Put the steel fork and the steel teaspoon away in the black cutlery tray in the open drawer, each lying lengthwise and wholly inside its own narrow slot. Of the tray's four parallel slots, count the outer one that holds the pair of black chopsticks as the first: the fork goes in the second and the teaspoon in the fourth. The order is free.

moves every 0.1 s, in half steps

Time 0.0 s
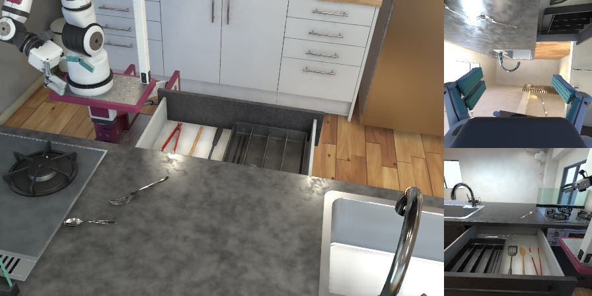C540 R402678535583540460542504591120e379590613

R500496502
R503506486500500502500
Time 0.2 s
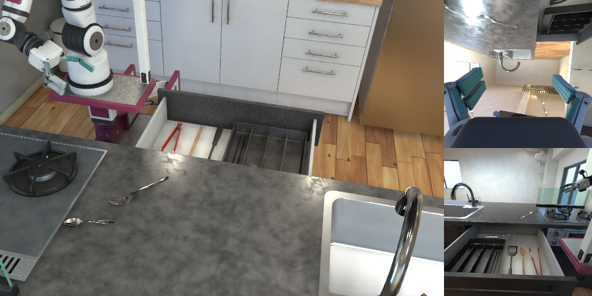C540 R402678535583540460542504591120e379590613

R509520465499498508500
R513534441499496516500
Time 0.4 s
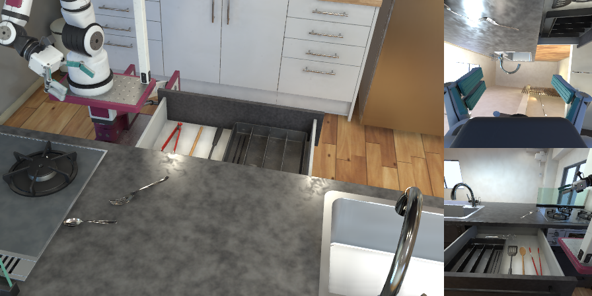C540 R403681529582543461540506591120e377590610

R514542427496494526500
R517548419495494532500
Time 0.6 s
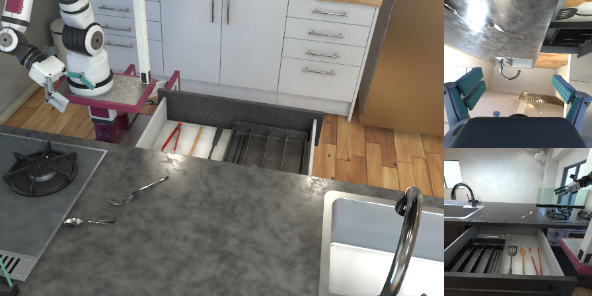C540 R404686521578551463537511592120e375591603

R517550415497492534487
R517550415497492534500
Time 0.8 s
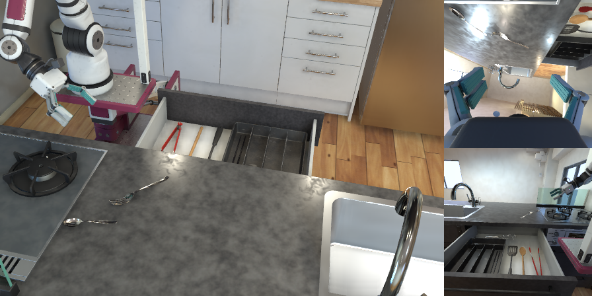C540 R406692511572560465532516594109e374593596

R517550415497492534475
R517548417497490534500
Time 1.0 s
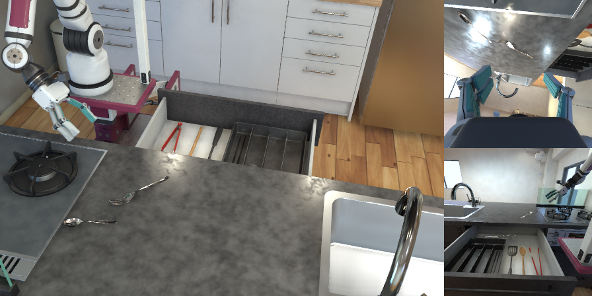C540 R409700499564570468524521595092e375597584

R517548413497490534479
R515548415499490534500
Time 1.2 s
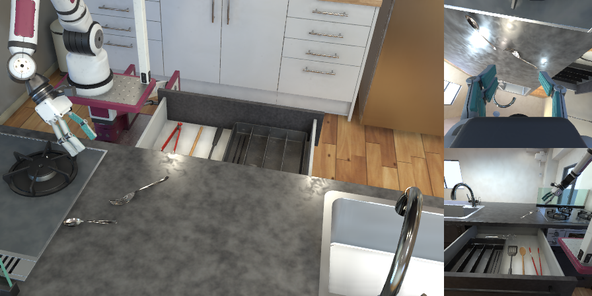C540 R410704492559575470519523595075e375599580

R515548415499488534479
R517548415499488532500
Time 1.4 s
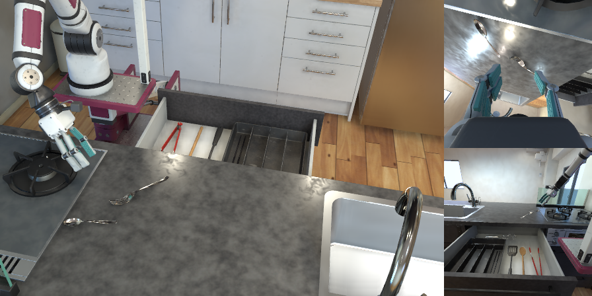C540 R412711481549583474509524597060e381607567

R517548415499488532490
R515548417501486532500
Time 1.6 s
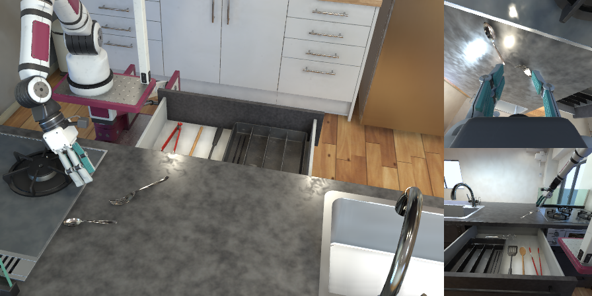C540 R414715473542588477503524597055e384610562

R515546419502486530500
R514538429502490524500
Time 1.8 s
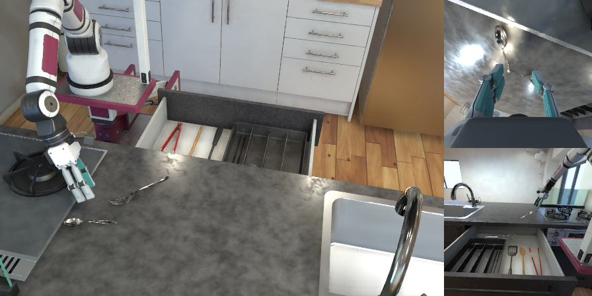C540 R415721465534592480496523597055e390617554

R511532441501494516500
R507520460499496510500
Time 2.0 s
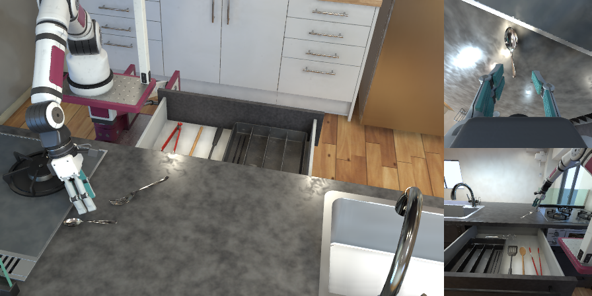C540 R416724459530594481492522597055e394623549

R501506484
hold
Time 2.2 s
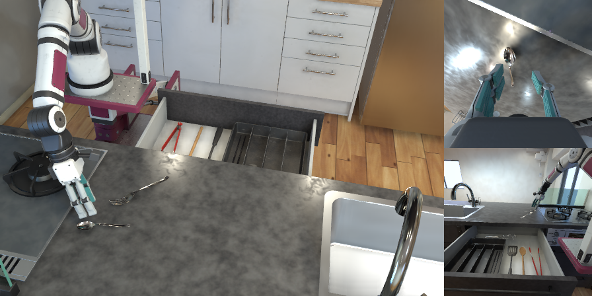C540 R417725458529594481492522597055e395626547

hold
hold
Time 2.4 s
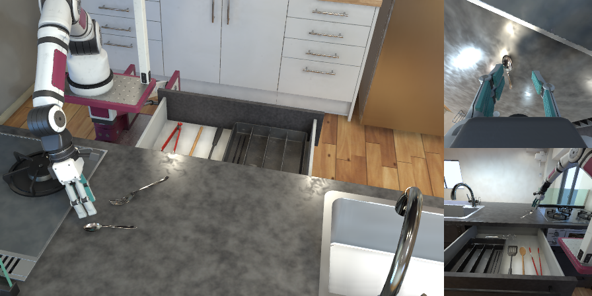C540 R417725458529594481492522597055e395625547

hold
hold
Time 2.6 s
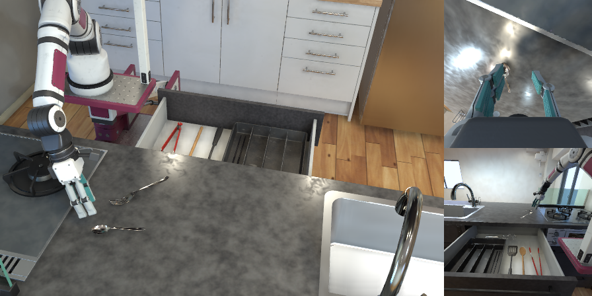C540 R417725458529594481492522597055e395625547

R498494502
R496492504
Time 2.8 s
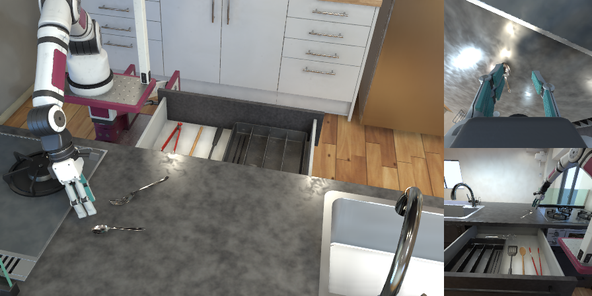C540 R416724458529594481492522597055e395625547

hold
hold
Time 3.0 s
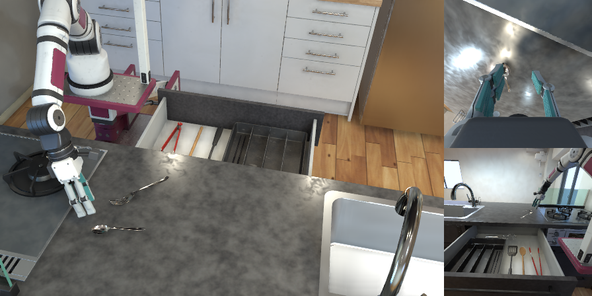C540 R416724458529594481492522597055e395625548

hold
R537502487500500502500
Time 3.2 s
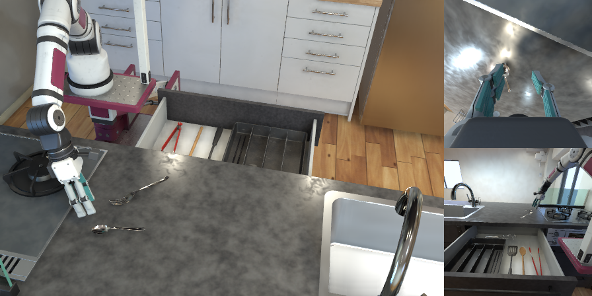C540 R417724458529594481492522597055e395625548

R570510474500500504489
R581518470500500506500
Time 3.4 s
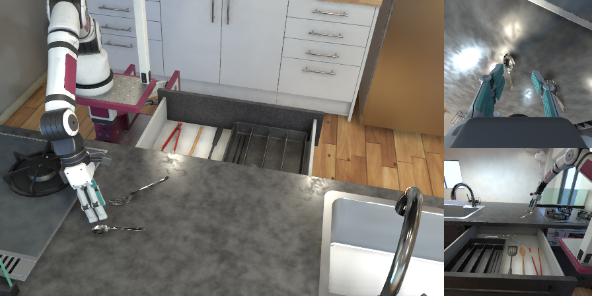C540 R426726454527594481492522597049e400629545

R566518473498500506469
R550524480498500504500
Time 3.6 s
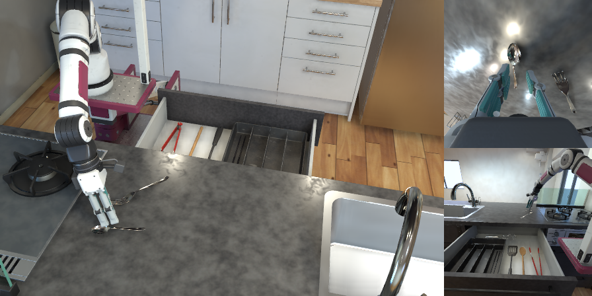C540 R432729451525595481491522597024e405633543

R529530488498500502489
R515528493
